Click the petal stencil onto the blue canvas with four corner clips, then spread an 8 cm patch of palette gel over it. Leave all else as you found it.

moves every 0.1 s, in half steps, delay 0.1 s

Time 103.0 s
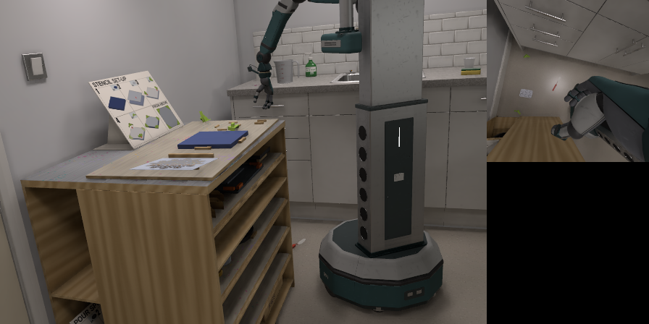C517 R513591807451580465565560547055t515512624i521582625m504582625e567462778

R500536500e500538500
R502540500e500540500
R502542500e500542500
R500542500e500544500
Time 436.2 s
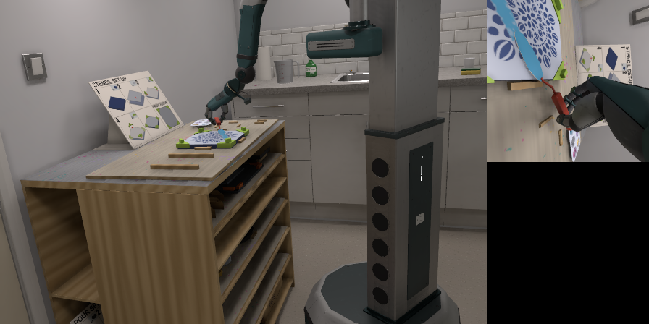C517 R464584680489584553402501479012t515533624i524561625m507560625e523453651

R496498436502488502500
R497500433500486500500
R495500434500486500500
R494500436500488500500
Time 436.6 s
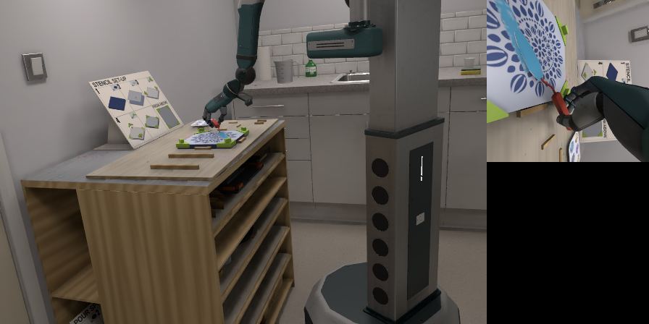C517 R463583667484584552405501470012t515533624i524561625m507560625e521452645

R490500457500492500500t502519494i498493498m499487494
R487500486
R492500522500504500500
R500500551500510500500
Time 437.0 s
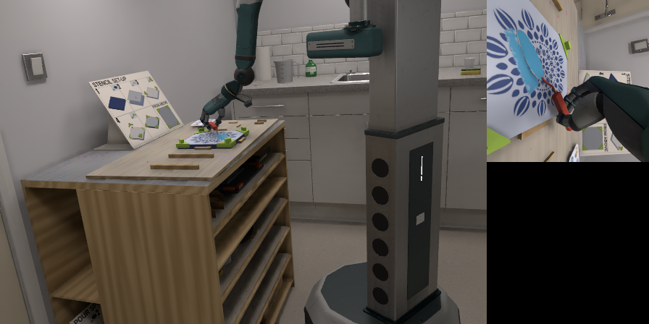C517 R461584661482584552406501465012t516532624i523561625m507559625e519452640

R504500564500512500500
R505498568500514500500
R505498568500514500500
R504494562502510502500
